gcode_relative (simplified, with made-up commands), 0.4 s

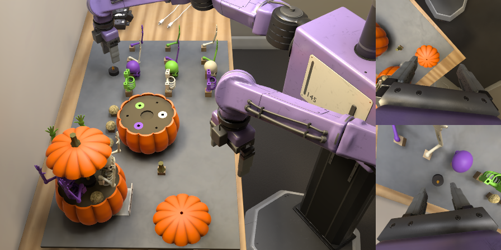R 419 -725 100, -1 1 -100, -5 100 1, 55. L 424 -24 292, 0 0 -100, 0 100 0, 94. Base. Camera 817 428 1100, -34 -55 -76, -84 54 -2

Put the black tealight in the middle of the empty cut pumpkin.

T1 G91 G1 X-0.5 Y-0.5 Z-14.8
